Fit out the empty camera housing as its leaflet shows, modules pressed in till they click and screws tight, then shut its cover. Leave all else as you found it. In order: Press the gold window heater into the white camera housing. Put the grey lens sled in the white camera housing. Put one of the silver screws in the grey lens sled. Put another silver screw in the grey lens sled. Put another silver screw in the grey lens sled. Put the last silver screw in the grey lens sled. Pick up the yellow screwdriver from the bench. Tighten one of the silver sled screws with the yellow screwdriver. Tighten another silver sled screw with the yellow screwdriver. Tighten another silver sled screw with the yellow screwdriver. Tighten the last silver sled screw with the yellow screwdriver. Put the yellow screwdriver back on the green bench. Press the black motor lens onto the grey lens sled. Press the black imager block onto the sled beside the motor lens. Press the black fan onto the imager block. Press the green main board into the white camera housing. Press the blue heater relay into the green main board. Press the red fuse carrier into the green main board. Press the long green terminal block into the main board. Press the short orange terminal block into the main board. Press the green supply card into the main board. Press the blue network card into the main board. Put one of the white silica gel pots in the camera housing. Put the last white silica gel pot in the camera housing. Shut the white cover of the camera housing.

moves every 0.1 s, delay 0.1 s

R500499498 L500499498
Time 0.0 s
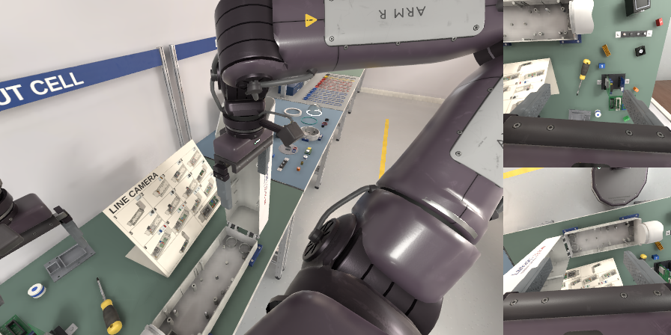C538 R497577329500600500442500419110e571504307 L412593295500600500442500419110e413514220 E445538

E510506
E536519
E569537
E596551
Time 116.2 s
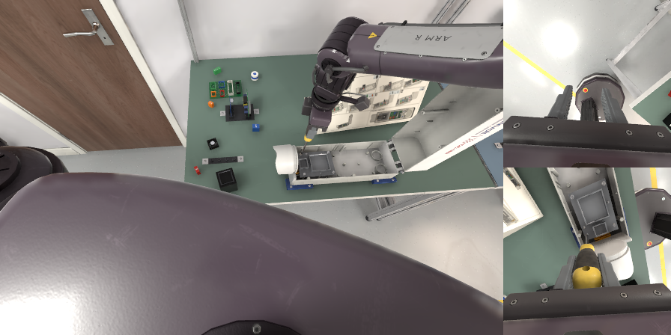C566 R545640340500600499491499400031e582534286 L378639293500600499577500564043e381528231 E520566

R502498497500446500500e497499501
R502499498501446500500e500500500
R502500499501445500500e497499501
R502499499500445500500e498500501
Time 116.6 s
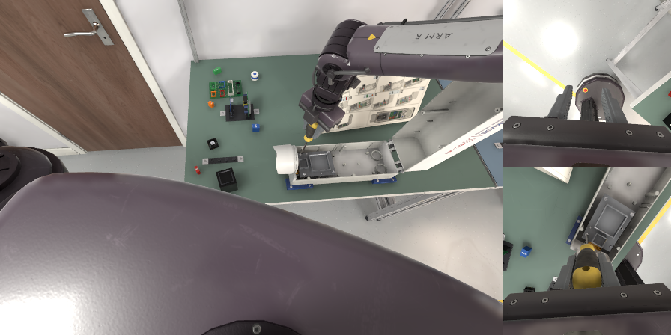C566 R545640340500600500568500427031e581531286 L378639293500600499577500564043e381528231 E520566

R501499498500446500500e499502501
R502499498500446500500e498501501
R502499498500445500500e500501500
R501499499500445501500e498501501
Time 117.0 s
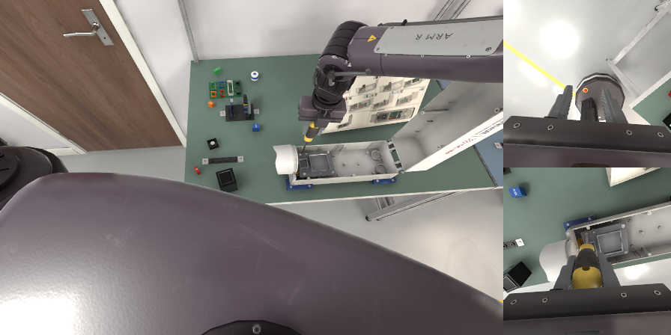C566 R545640340500600500600500503031e581531286 L378639293500600499577500564043e381528231 E520566

R501499499500445501500e498501501
R502499500500445500500e499502501
R502499500500446500500e498501501
R501500499500449500500e497500501
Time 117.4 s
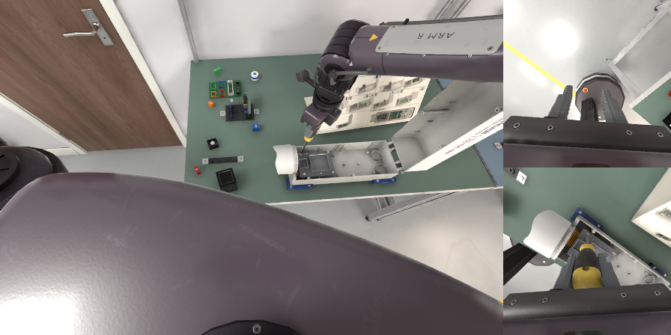C566 R546640340500600500564500577031e581531286 L378639293500600499577500564043e381528231 E520566

R500503499500469500500
R500506498500494500500
R500505498500522500500
R501503498501544500500
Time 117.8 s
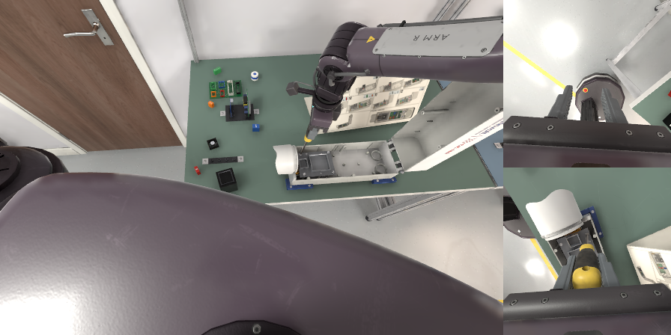C566 R546641340500600499523501597031e581531287 L378639293500600499577500564043e381528231 E520566

R501503498501554500500
R501503498500557501500
R501503498500557500500
R500503498501556500500e506515499
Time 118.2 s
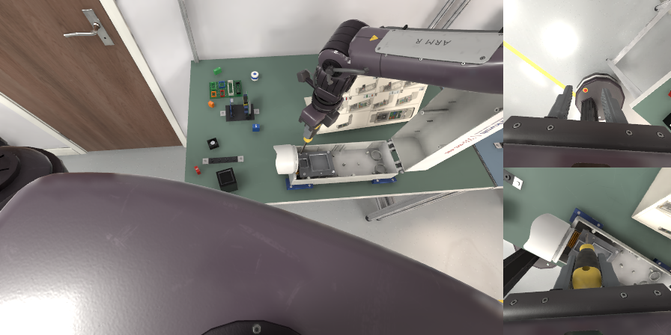C566 R546641340500600499583500556031e584538287 L378639293500600499577500564043e381528232 E520566

R500503498501556500500
R500503499501557500500
R501503499500556500500e502514500
R501503499500556500500e499505501
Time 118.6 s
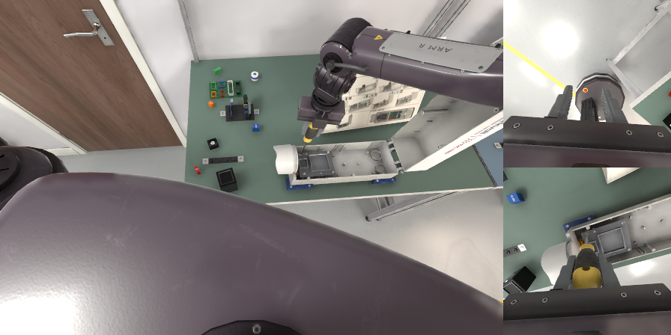C566 R545641340500600500596500473031e587544286 L378639293500600499577500564043e381528232 E520566

R501503499500557500500e497502501 Le499501502
R501503499500556499500e497503502
R501503499500556499500e497502502
R501503499500556499500e497502502
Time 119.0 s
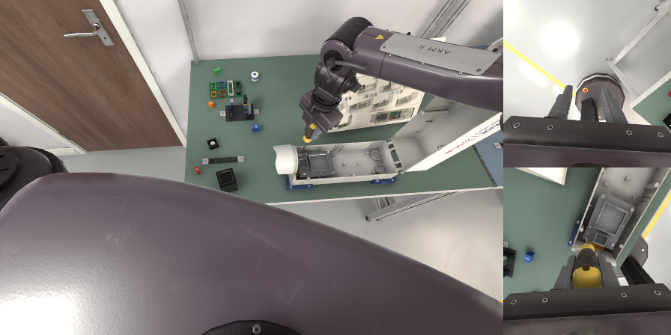C566 R545641341500600500543500410031e587546286 L378639293500600499577500564043e381528232 E520566

R501503499500556499500e497502503
R502503499500557500500e498501501
R502503499500557500500e498502501
R502503499500556500500e497502502 Le500501502
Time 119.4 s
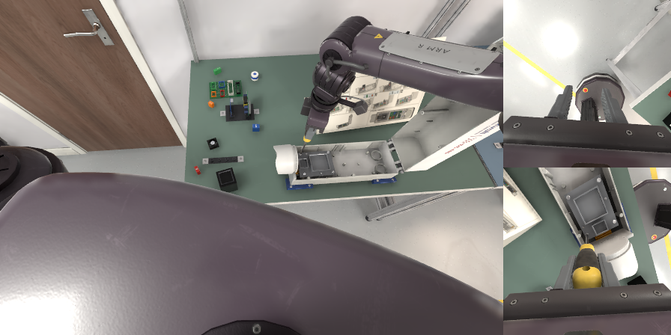C566 R545642341500600500460500408031e587546286 L378640293500600499577500564043e381528232 E520566

R502503499500556499500e497503502
R502503499500556500500e498503501 Le500499501
R502503498500556500500e499502501
R502503498500553500500e500504502
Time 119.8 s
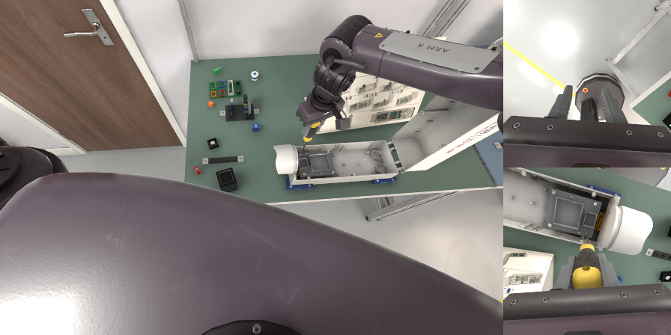C566 R545641341500600500405500470031e587545286 L378639293500600500577500564043e381527232 E520566

R502503498500533500500
R501503498500512500500
hold
hold
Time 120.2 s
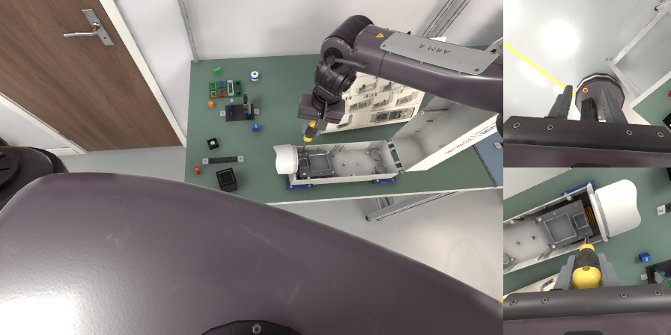C566 R545641341500600500402500520031e587547286 L378639293500600499577500564043e381527232 E520566

R501499498500497500500
R501495498500491500500
R500494498500473500500
R499497498500455500500e492486503
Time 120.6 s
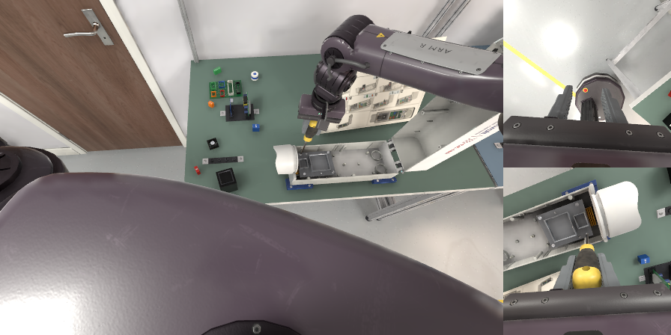C566 R545641341500600500401500513031e587546285 L378639293500600499577500564043e381527232 E520566

R499499498500447500500
R500498498500445500500
R500499498500445500500e492486502
R500499498500446501500
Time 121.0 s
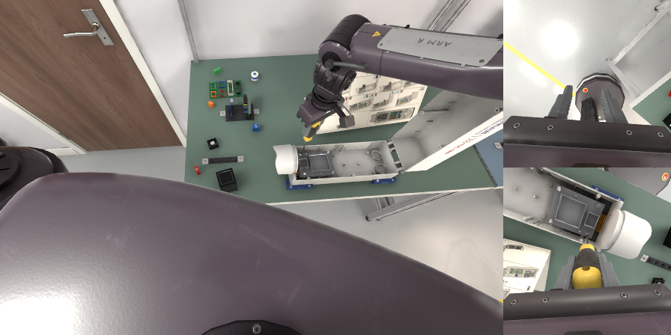C566 R545640341500600500420500441031e585540286 L378639293500600499577500564043e381527232 E520566

R501499497500446500500e491484501
R501499497501445500500
R500499497500445500500
R501499497500446500500e495495501
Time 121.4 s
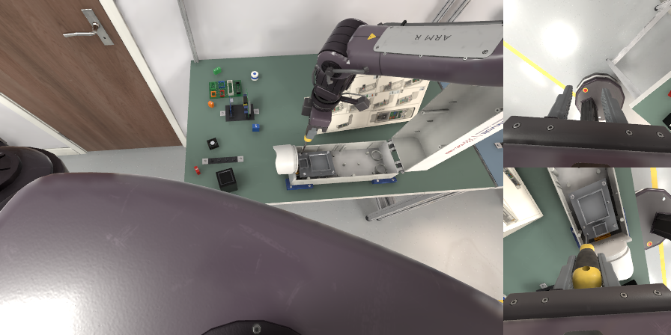C566 R545640340500600500491500400031e581532286 L378639293500600499577500564043e381527231 E520566

R501499498500446501500e499498500
R502499498500445501500e500500500
R502499498501445500500e501502500
R502499498501445500500e499502501
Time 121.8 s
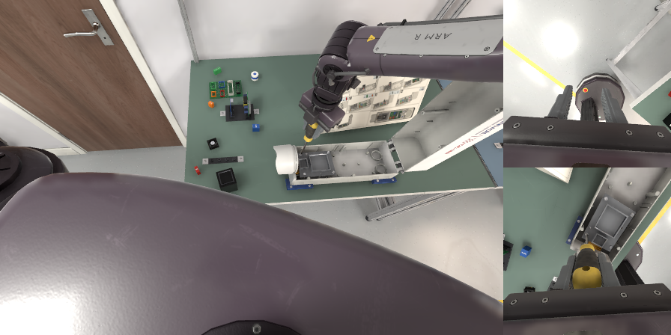C566 R545640340500600500569500427031e581531286 L378639293500600499577500564043e381527232 E520566

R502499498500446500500e498501501
R501499499500446500500e498501501
R501499499500445500500e499502501
R502499499500445500500e499502501
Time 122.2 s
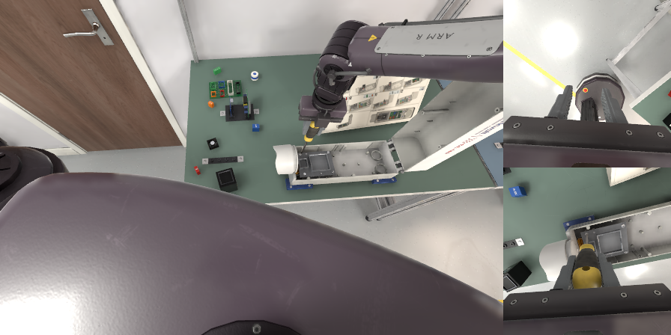C566 R545640340500600500600500503031e581531286 L378639293500600499577500564043e381527231 E520566

R502500499500446500500e497500501
R502499499500446501500e498501501
R501499499500445501500e499502501
R501500500500449500500e498501501
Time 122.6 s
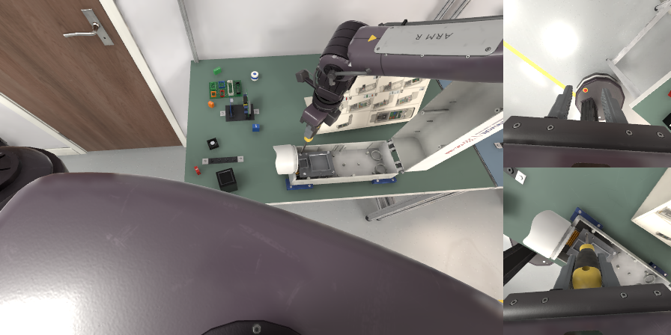C566 R546640340500600500564500577031e581531286 L378639293500600499577500564043e381527231 E520566

R501503499501469500500
R500506498500494500500e500510502
R500505498500522500500
R501503498500545500500
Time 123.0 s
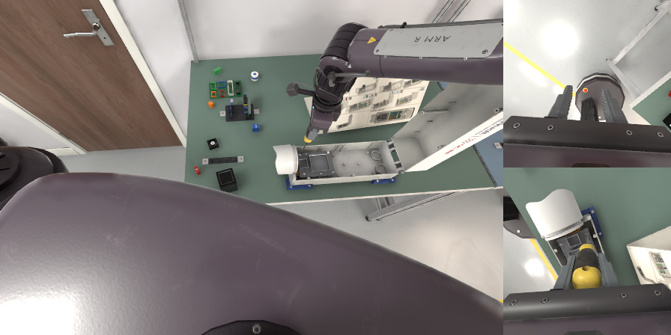C566 R546641340500600500523500597031e581533287 L378639293500600499577500564043e381527232 E520566

R501503498500554501500
R501503498501556500500
R500503498501556500500e506515499
R501503498501557500500
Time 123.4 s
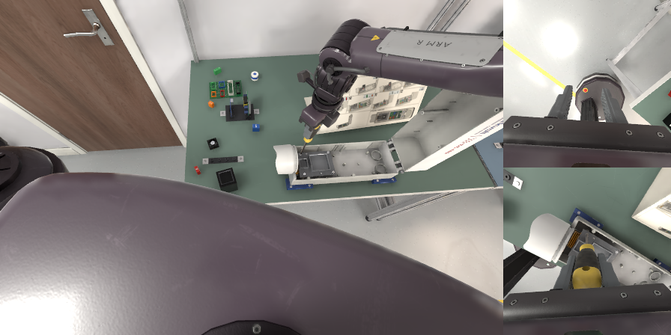C566 R545641340500600500583500556031e585539286 L378639293500600499577500564043e381527232 E520566

R500503499500557500500e503514500
R500503499500556500500
R500503499500556500500e500509500
R501503499501557500500e499505500 Le499501502
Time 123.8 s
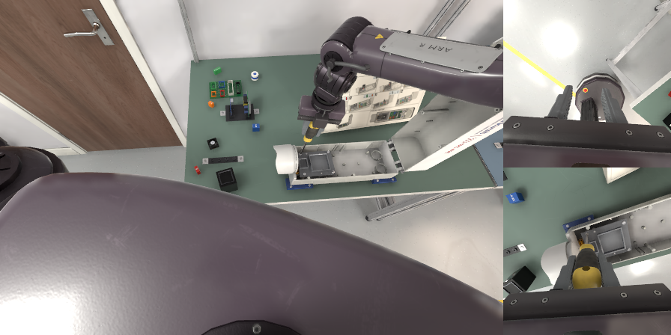C566 R545641340500600499597500474031e587545286 L378639293500600499577500564043e381527232 E520566

R501503499501557499500e498503501
R501503499500556499500e496501502 Le499504501
R501503500500556499500e497502502 Le500504500
R501503499500556499500e497502502
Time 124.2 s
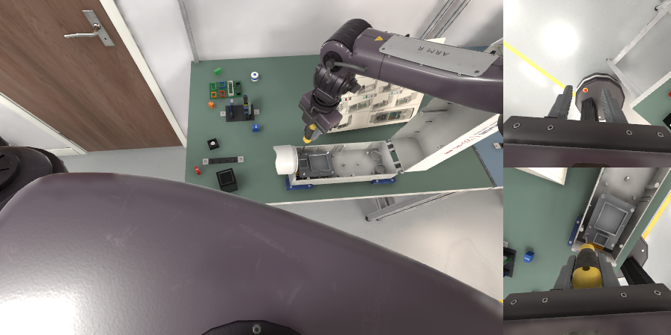C566 R545642341499600500543500410031e587546286 L378640293500600499577500564043e380528232 E520566

R501503499500556499500e496501502
R502503499500557500500e498501501
R502503499500557500500e498501501
R502503499500556499500e497504502
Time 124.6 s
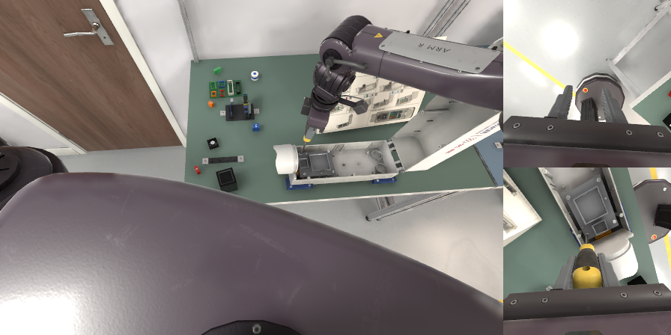C566 R545641341500600500460500408031e587545286 L378639293500600499577500564043e381528232 E520566

R501503499500556499500e497504502
R502503499500557500500e498500501
R502503498500557500500e499501502
R502503498500552500500
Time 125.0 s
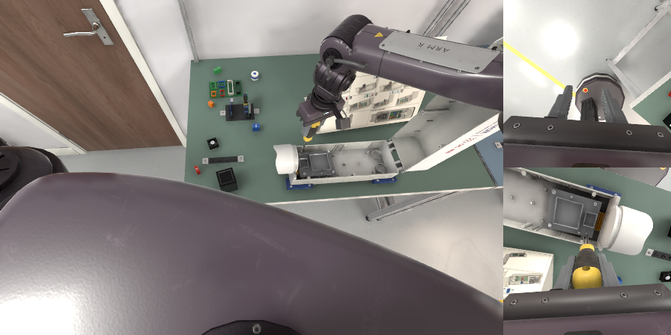C566 R545641341500600500405500470031e586545286 L378639293500600499577500564043e381528232 E520566

R502503498500532500500
R501503498500512500500
R501503498
hold
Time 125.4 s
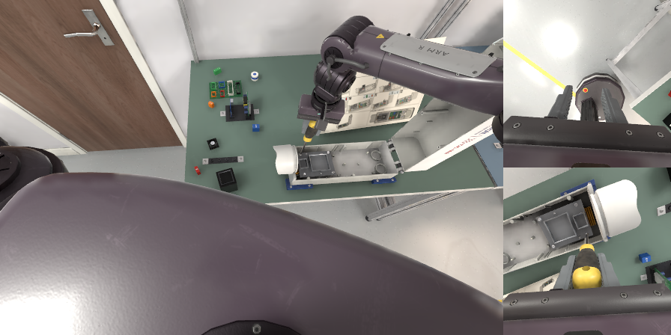C566 R545642341500600500402500519031e587548286 L378640293500600499577500564043e380528232 E520566

R501502498
R501499498500498500500
R501495498500491500500
R500494498500473500500
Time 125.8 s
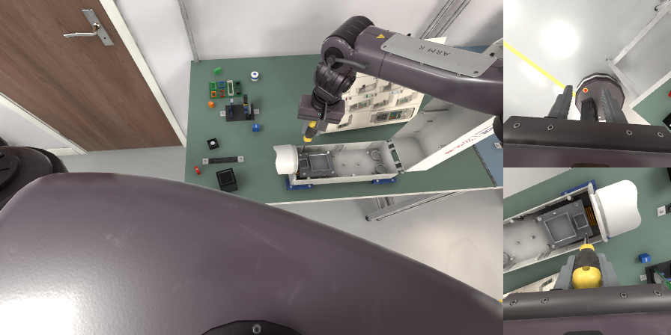C566 R545642341500600500401500516031e587548285 L378639293500600499577500564043e381528231 E520566

R499496498500455500500e492486503
R499498498500447500500e493484503
R499499498500446500500
R500499498500446500500e492485502
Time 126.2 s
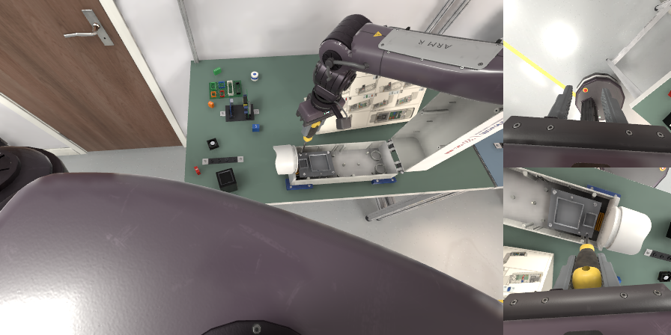C566 R545641341500600500414500450031e586543286 L378639293500600499577500564043e381528231 E520566

R501499498500445500500
R501499497500445500500
R501499497501446500500e492485501
R501499497501446501500
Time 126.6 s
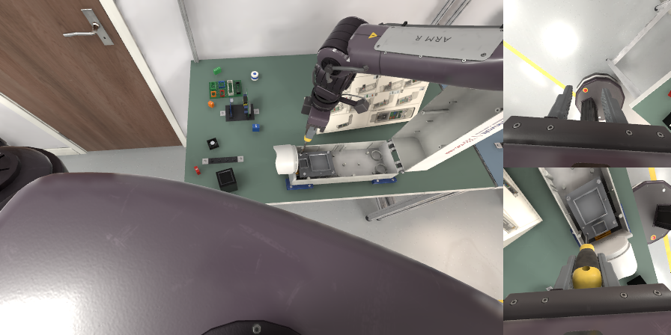C566 R545640340500600500481500402031e583536286 L378639293500600499577500564043e381528231 E520566

R501499497500446500500e493491501
R501499498500446500500e495496501
R501499498500445500500e499499500
R502499498500445500500e499499500
